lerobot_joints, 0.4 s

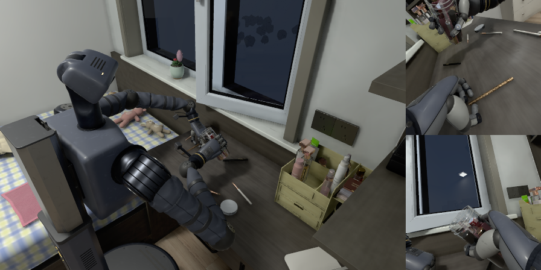R joints 27 31 -64 117 126 65 -53, 555 -57 138, 82 45 -35, 56 -53 63, 35, tips 15 22 125, 20 81 127, 4 63 125, -12 76 121, -28 82 109. L joints 78 21 -100 49 130 -65 -78, 603 96 -4, -11 1 -99, 7 100 0, 9, tips 18 -30 106, 18 -64 108, 6 -44 74, -10 -40 66, -21 -39 59. Torso joints 605. Base. Camera -226 -704 880, 60 55 -57, 68 -74 0
{"right_j1.pos": 27.0, "right_j2.pos": 31.3, "right_j3.pos": -63.6, "right_j4.pos": 116.5, "right_j5.pos": 125.8, "right_j6.pos": 65.2, "right_j7.pos": -52.7, "right_grip.pos": 37, "right_thumb_x.pos": 15.0, "right_thumb_y.pos": 21.8, "right_thumb_z.pos": 125.1, "right_index_x.pos": 19.9, "right_index_y.pos": 81.3, "right_index_z.pos": 127.4, "right_middle_x.pos": 4.3, "right_middle_y.pos": 63.2, "right_middle_z.pos": 125.3, "right_ring_x.pos": -12.1, "right_ring_y.pos": 75.6, "right_ring_z.pos": 120.8, "right_little_x.pos": -27.9, "right_little_y.pos": 82.2, "right_little_z.pos": 109.0, "left_j1.pos": 77.7, "left_j2.pos": 20.7, "left_j3.pos": -99.9, "left_j4.pos": 48.8, "left_j5.pos": 130.2, "left_j6.pos": -65.3, "left_j7.pos": -77.9, "left_grip.pos": 9, "left_thumb_x.pos": 18.0, "left_thumb_y.pos": -30.0, "left_thumb_z.pos": 106.3, "left_index_x.pos": 17.9, "left_index_y.pos": -63.9, "left_index_z.pos": 107.9, "left_middle_x.pos": 6.4, "left_middle_y.pos": -43.8, "left_middle_z.pos": 74.1, "left_ring_x.pos": -9.9, "left_ring_y.pos": -40.3, "left_ring_z.pos": 66.0, "left_little_x.pos": -21.1, "left_little_y.pos": -38.9, "left_little_z.pos": 59.4, "t1.pos": 604.9, "forward.pos": 0.0, "left.pos": 0.0, "turn_left.pos": 0.0}

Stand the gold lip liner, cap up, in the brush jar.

{"right_j1.pos": 27.0, "right_j2.pos": 31.3, "right_j3.pos": -63.6, "right_j4.pos": 116.6, "right_j5.pos": 125.9, "right_j6.pos": 65.2, "right_j7.pos": -52.9, "right_grip.pos": 22, "right_thumb_x.pos": 14.1, "right_thumb_y.pos": 53.1, "right_thumb_z.pos": 117.7, "right_index_x.pos": 21.1, "right_index_y.pos": 71.2, "right_index_z.pos": 128.2, "right_middle_x.pos": 4.4, "right_middle_y.pos": 53.1, "right_middle_z.pos": 121.5, "right_ring_x.pos": -12.1, "right_ring_y.pos": 78.7, "right_ring_z.pos": 121.6, "right_little_x.pos": -26.8, "right_little_y.pos": 75.6, "right_little_z.pos": 109.6, "left_j1.pos": 77.6, "left_j2.pos": 21.0, "left_j3.pos": -99.9, "left_j4.pos": 49.2, "left_j5.pos": 130.2, "left_j6.pos": -64.9, "left_j7.pos": -78.0, "left_grip.pos": 3, "left_thumb_x.pos": 17.0, "left_thumb_y.pos": -34.0, "left_thumb_z.pos": 106.3, "left_index_x.pos": 17.9, "left_index_y.pos": -59.2, "left_index_z.pos": 107.7, "left_middle_x.pos": 6.4, "left_middle_y.pos": -43.9, "left_middle_z.pos": 74.3, "left_ring_x.pos": -10.0, "left_ring_y.pos": -40.7, "left_ring_z.pos": 65.6, "left_little_x.pos": -20.8, "left_little_y.pos": -38.8, "left_little_z.pos": 59.4, "t1.pos": 604.9, "forward.pos": 0.0, "left.pos": 0.0, "turn_left.pos": 0.0}
